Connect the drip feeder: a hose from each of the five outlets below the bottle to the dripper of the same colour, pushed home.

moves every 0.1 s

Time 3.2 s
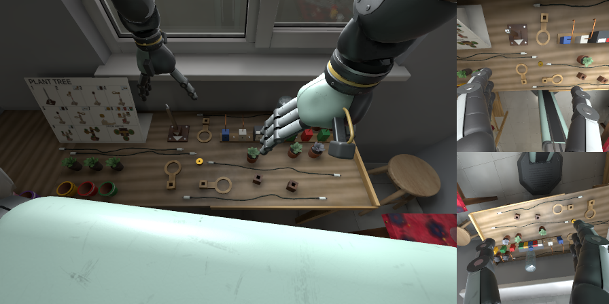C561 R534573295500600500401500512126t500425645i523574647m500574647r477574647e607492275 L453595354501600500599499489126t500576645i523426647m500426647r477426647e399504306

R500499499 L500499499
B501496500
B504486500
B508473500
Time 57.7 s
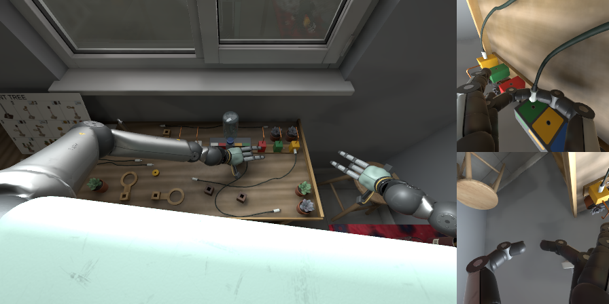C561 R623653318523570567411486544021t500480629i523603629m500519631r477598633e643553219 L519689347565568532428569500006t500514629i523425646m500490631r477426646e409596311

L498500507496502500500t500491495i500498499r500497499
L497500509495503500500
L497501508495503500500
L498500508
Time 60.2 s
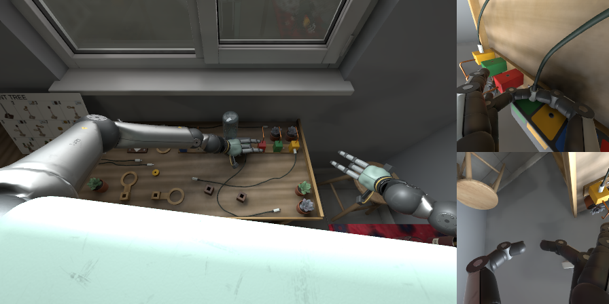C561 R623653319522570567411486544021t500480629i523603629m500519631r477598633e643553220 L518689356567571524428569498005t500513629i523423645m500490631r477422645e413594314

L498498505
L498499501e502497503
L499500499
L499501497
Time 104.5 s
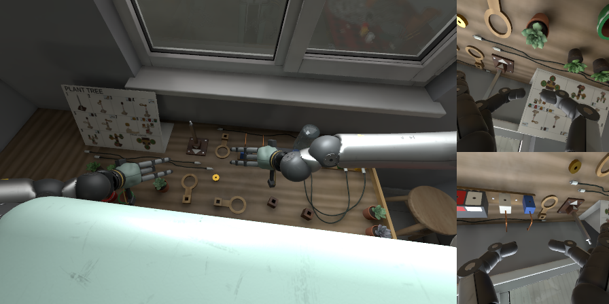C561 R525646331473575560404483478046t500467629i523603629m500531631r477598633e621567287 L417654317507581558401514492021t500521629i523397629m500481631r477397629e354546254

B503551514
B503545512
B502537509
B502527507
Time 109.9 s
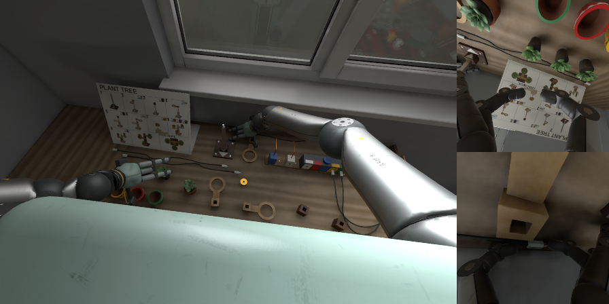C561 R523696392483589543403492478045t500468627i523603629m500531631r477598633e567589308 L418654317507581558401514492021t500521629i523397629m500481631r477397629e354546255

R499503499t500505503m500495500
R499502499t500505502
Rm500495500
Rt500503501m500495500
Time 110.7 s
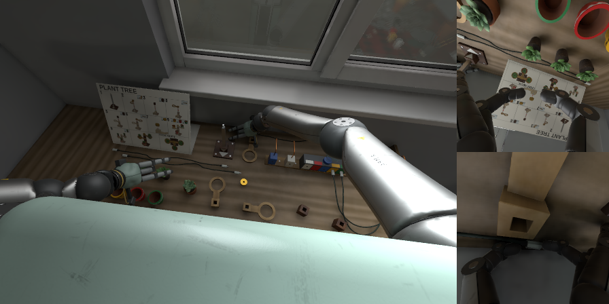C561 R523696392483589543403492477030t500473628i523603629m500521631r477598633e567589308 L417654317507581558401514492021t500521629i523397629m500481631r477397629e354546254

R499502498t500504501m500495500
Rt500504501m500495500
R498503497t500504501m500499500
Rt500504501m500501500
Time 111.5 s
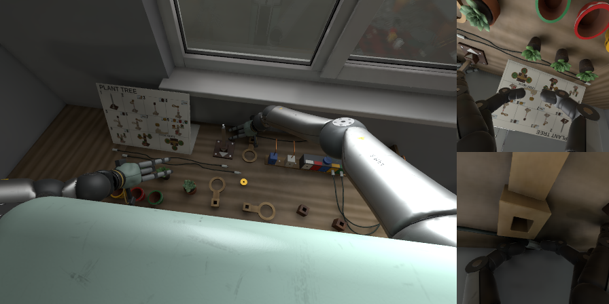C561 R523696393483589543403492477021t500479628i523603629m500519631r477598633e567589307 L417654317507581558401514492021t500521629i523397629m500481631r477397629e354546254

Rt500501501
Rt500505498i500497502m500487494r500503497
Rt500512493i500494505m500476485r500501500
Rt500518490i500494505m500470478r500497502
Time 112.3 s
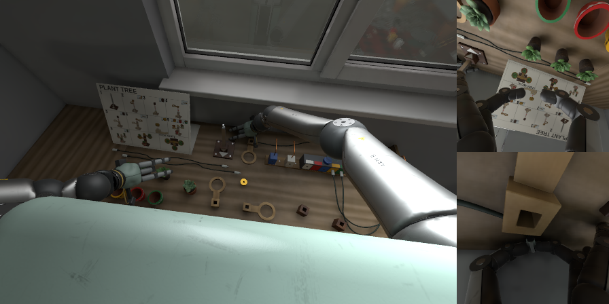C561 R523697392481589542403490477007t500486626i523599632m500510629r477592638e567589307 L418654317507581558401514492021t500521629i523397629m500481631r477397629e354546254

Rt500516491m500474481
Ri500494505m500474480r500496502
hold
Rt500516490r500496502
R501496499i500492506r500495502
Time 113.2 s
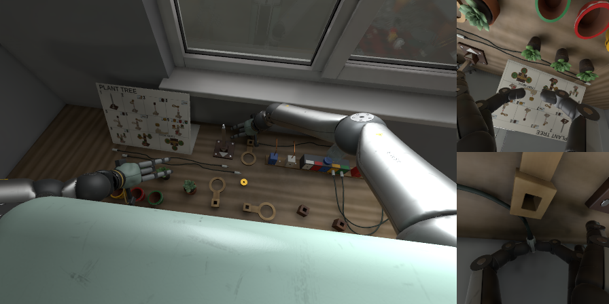C561 R523689389480587545403491476006t500487627i523589640m500510630r477580644e577584307 L418654317507581558401514492021t500521629i523397629m500481631r477397629e354546253

R504459478513494504500t500507496i500493504m500485490
R504456475514495506500t500509495i500493504m500483488r500498501e553481485
R503452477512498507500t500511493m500480485r500501500e546480484
R501449482510502507500t500513492i500497501m500478483r500502499e537482485
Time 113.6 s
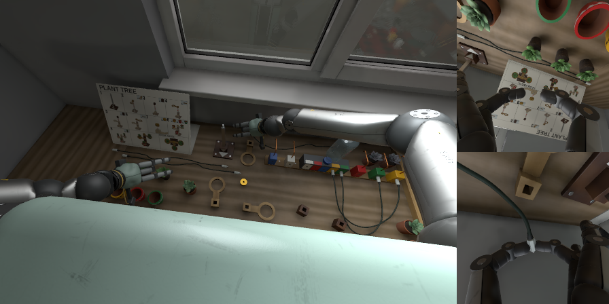C561 R524670380471576558406489468006t500487627i523581644m500510630r477575646e600576302 L417654317507581558401514492021t500521629i523397629m500481631r477397629e354546254

R500449487507505507500t500515490m500475480r500502499e528484487
R500447491506507507500t500516489m500474478e523484489
R500447493505509507500t500518489i500498501m500472478e518485491
R500446494505508507500e516484492
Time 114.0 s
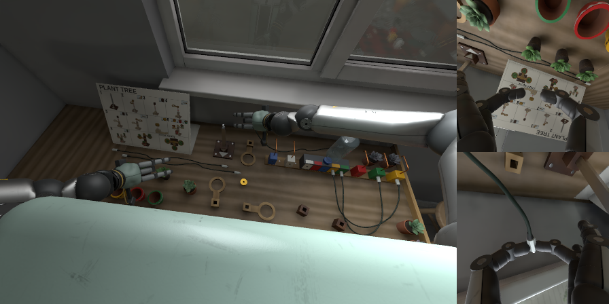C561 R523647376471567568404481477005t500487627i523579644m500510630r477577645e611569296 L417654317507581558401514492021t500521629i523397629m500481631r477397629e354546254

R501447498507504505500e514483493
R502448503509499503500t500516489m500472478e514483492
R503450508511494501500t500515491i500499500m500474481e513483491
R509453511512491500500t500511493i500497501m500479486r500497501e518483486
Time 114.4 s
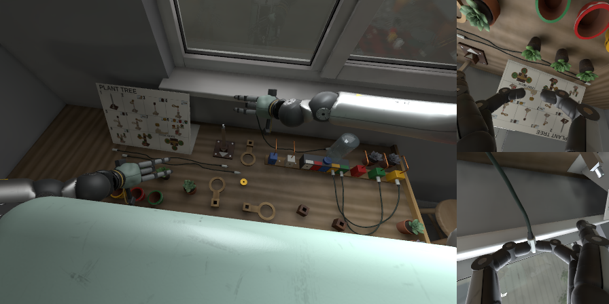C561 R524624377467556576406480474005t500488627i523577645m500511631r477577645e617561293 L417654317507581558401514492021t500521629i523397629m500481631r477397629e354546254

R520456510511492500500t500508496m500484491e522484480
R530458507510494500500t500509495m500484490r500498501e525486474
R537462504508496501500t500508496i500501500m500485491r500501500e526486470
R541465502506498502500
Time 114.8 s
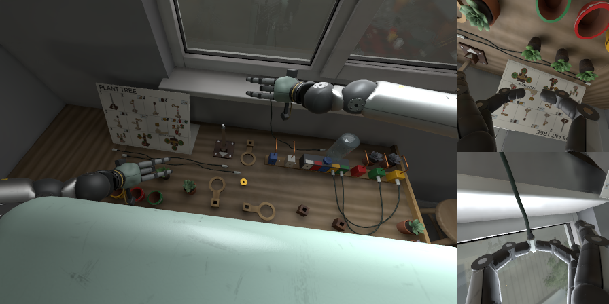C561 R535606381460545580409484463006t500487628i523575646m500511631r477575646e628554282 L417654317507581558401514492021t500521629i523397629m500481631r477397629e354546254

R542468501504500502500r500502499
R543469501504500502500t500508495i500501499
R544469500504500502500
R546471498504500502500
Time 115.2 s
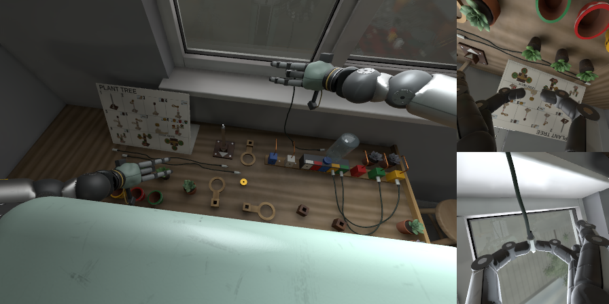C561 R553592382458539582409484461006t500487628i523577646m500511631r477577645e636550267 L417654317507581558401514492021t500521629i523397629m500481631r477397629e354546254

R547473497503500502500
R547474495503499502500e511493469
R547475494503499502500e509493467
R548477493503499502500
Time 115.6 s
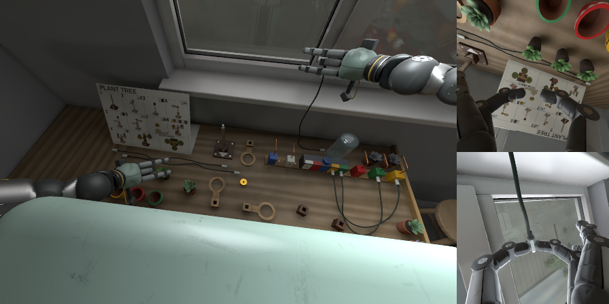C561 R574581380456533584410483459006t500487628i523577645m500511631r477577645e642548253 L417654317507581558401514492021t500521629i523397629m500481631r477397629e354546254

R549479491502498502500
R548479490502498503500
R549481489502498503500
R549482488502498502500
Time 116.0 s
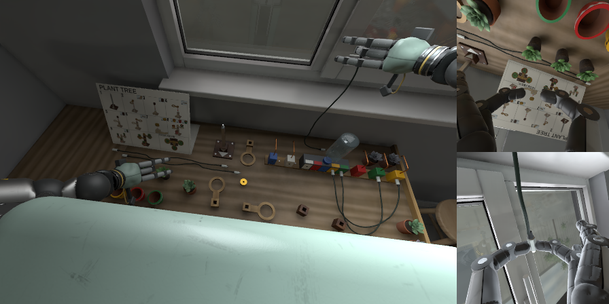C561 R595572376453529583412481456006t500487628i523577645m500511631r477577645e644548240 L417654317507581558401514492021t500521629i523397629m500481631r477397629e354546254

R549483487502497502500
R548484487501497502500
R548485487501498503500
R545485487502498503500
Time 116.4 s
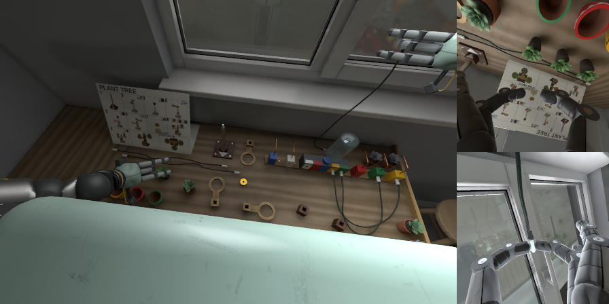C561 R616565371449525582414480453006t500487628i523577645m500511631r477577645e644548233 L417654317507581558401514492021t500521629i523397629m500481631r477397629e354546254

R539488488501498502500
R532489491501498501500
R522492494
R513494496501499501500
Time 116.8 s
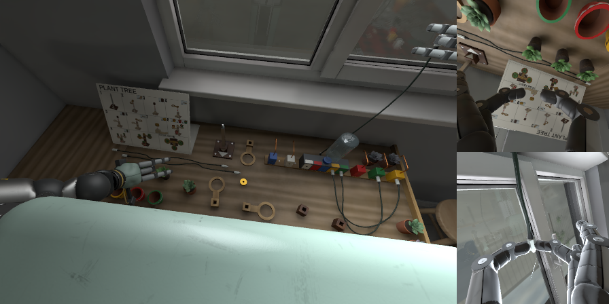C561 R631561368446523581416479450006t500487628i523577645m500511631r477577645e644548232 L417654317507581558401514492021t500521629i523397629m500481631r477397629e353546254

hold
hold
hold
hold
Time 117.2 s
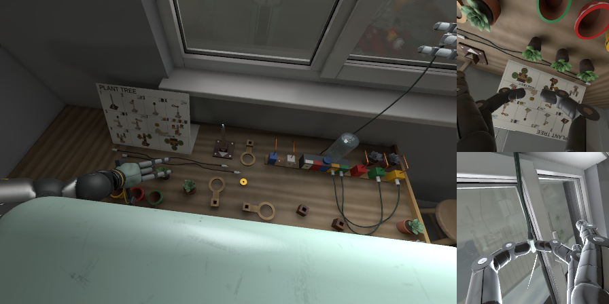C561 R632561367445522581417478449006t500487628i523577645m500511631r477577645e644548232 L417654317507581558401514492021t500521629i523397629m500481631r477397629e353546254

hold
hold
R499499498
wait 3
R499496499
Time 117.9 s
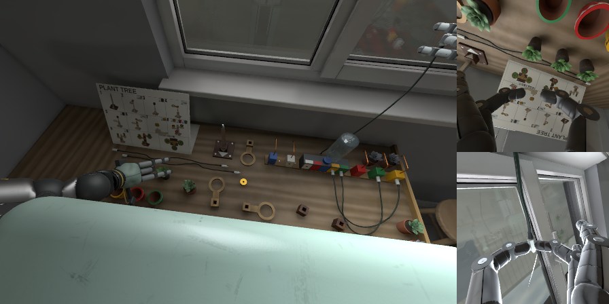C561 R632561367445522581416478449006t500487628i523577645m500511631r477577645e644548232 L417654317507581558401514492021t500521629i523397629m500481631r477397629e353546254

R499491499
R499483499
R499476499
R499468499500501500500
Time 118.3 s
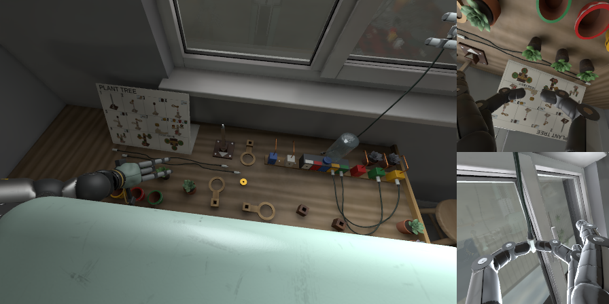C561 R632556367445522581417478449006t500487628i523577645m500511631r477577645e644547233 L417654317507581558401514492021t500521629i523397629m500481631r477397629e353546254

R499460499
R499450499500501500500
R500445497500501500500e499486511
R507445492500502501500t500509494m500484490
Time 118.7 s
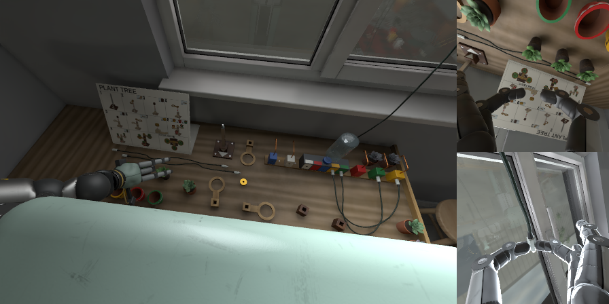C561 R632535367447522582416478451006t500487628i523577645m500511631r477577645e644543236 L417654317507581558401514492021t500521629i523397629m500481631r477397629e353546254

R515449487501502501500t500508495m500485491
R525457480501502501500
R530464474501503501500
R523473470500503501500t500509494m500484490
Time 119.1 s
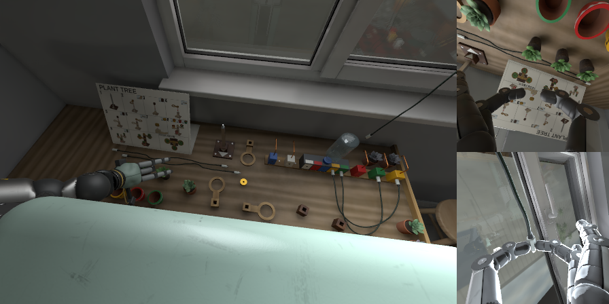C561 R643516359450520584414477454006t500487628i523577645m500511631r477577645e643537238 L417654317507581558401514492021t500521629i523397629m500481631r477397629e354546254

R512480467500503501500t500511493m500481488r500501500
R501488464501504501500t500513491m500478485
R494494460501504501500t500513492m500479486r500499500
R491497456501504501500t500509494i500498501m500484490r500497501
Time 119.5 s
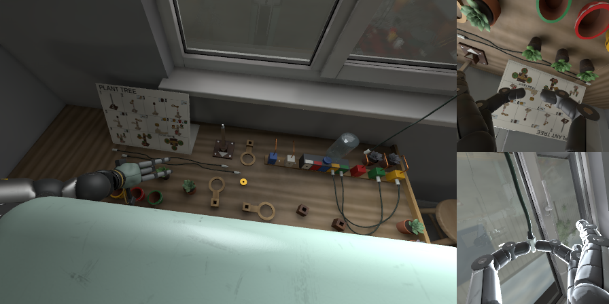C561 R645510344454518587412476459006t500487628i523577645m500510631r477578645e644542228 L417654317507581558401514492021t500521629i523397629m500481631r477397629e353546254

R490498454501503501500i500499501r500498501
R490499455501503501500t500508495m500485491
R490499459501503501500t500510494i500501500m500482489r500501500e495523476
R492503464501502501500t500512492m500480486
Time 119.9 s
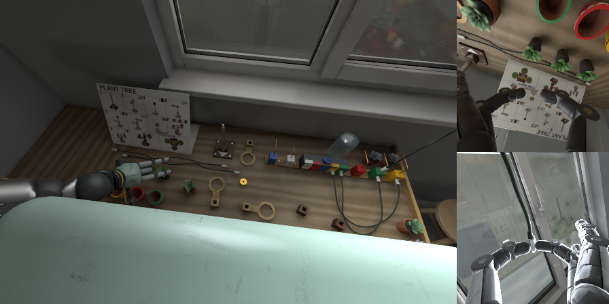C561 R641510325459516590410475463006t500487628i523577646m500510631r477576646e643552215 L417654317507581558401514492021t500521629i523397629m500481631r477397629e353546255

R493507468501501501500t500514490m500477483r500501499
R494514473500501501500t500516489m500475481
R495521478500501500500t500513491i500499500m500479485r500499500
R496529483501501500500t500509494i500498501m500484490r500497501
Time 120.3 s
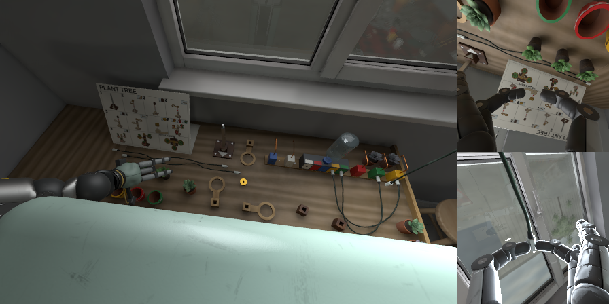C561 R639517314461515591410474465005t500487628i523577646m500510631r477577645e639562205 L417654317507581558401514492021t500521629i523397629m500481631r477397629e353546255

R496537487t500508495i500498500m500485491r500499501e486529478
R498545492500500500500i500499500e485529481
R499550496i500501499r500502500
R499547498
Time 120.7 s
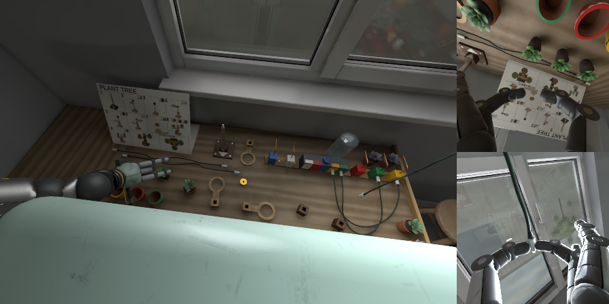C561 R638536311462514591410474466006t500487628i523575646m500510631r477576646e633574196 L417654317507581558401514492021t500521629i523397629m500481631r477397629e354546255

R499542498
R499532498e489515491
R499526498
R499517499
